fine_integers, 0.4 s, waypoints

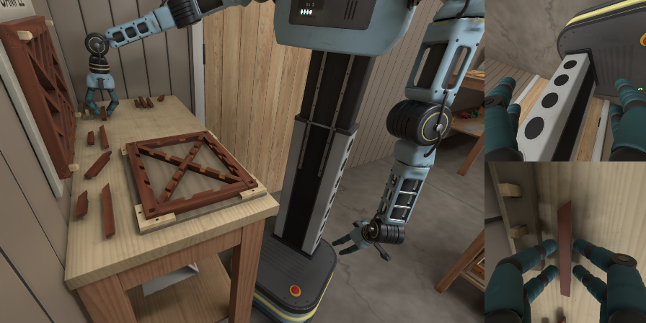R 388 -660 893, 12 -6 -99, -90 42 -14, 18, tips 19 -17 131, 19 17 131, -19 17 131, -19 -17 131. L 26 232 562, -51 -32 -80, 84 -37 -39, 112, tips 19 66 131, 19 -66 131, -19 -66 131, -19 66 131. Base. Camera 760 237 1220, -70 -49 -52, -60 80 6
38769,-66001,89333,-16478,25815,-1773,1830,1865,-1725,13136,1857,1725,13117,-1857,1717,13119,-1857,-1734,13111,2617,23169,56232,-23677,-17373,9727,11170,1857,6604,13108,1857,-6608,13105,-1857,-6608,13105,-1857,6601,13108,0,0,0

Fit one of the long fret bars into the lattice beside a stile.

38760,-66001,88916,-16479,25826,-1805,0,1866,-603,12890,1857,432,12764,-1857,395,12759,-1857,-402,12749,2608,23179,56215,-23677,-17370,9743,11170,1857,6610,13104,1857,-6607,13104,-1857,-6608,13104,-1857,6614,13101,-1,5,2
